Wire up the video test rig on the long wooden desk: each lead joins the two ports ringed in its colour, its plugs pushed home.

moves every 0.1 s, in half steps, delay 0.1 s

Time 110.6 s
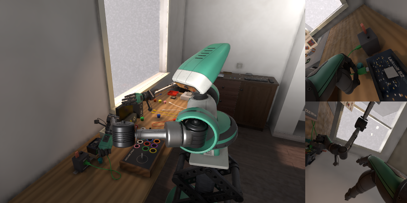C524 R454614501403513480514464408096t515488623i521606624m504606625r487607622l472604602e570596571 L427673445493600506524495597000t516462607i519448608m507455563r489457556l478458551e471600395

Lm500500501
L498500499
L496500498
L494500499
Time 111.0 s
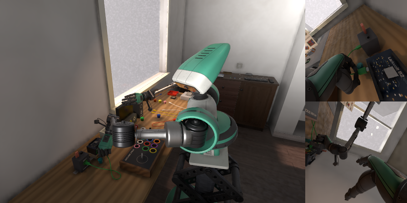C524 R454614501403513480514464408096t515488623i521606624m504606625r487607622l472604602e570596571 L427673445493600506524495597000t516463607i519448608m507455564r490457557l478458552e471600395

L492500503
L491500505
L493498506
L494498504t502494497i501506496
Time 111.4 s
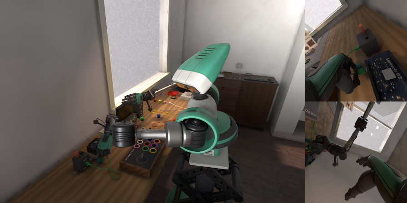C524 R454614501403513480514464408096t515488623i521606624m504606625r487607622l472604602e570596571 L425673445493600506524496597000t516462607i519447609m507455564r490457557l478458552e471600396

hold
Lt502493496i501507495
Lt503492496i501508495
L495498502m500501501r500501501l500501501
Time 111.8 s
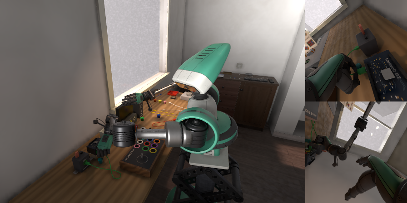C524 R454614501403513480514464408096t515488623i521606624m504606625r487607622l472604602e570596571 L425673446493600506524496597000t516462606i519447608m507455564r490457557l478458552e471600396

L492496503t503491495i502509495m500501502r500501502l500501502
L490496507m500501503r500501502
L488496508t503490495i502510494
L485496509t503489494r500500501
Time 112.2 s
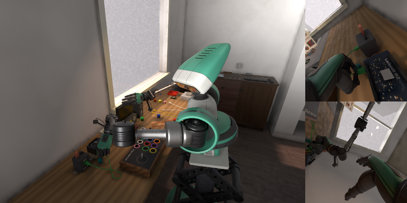C524 R454614500403513480514464408096t515488623i521606624m504606625r487607622l472604602e570596571 L425673446493600506524496597000t515462606i519447608m507456567r490458559l478459554e471600397

L482496510t504489494i502511493
L482496510
Lt505488493i502513492
R497502503
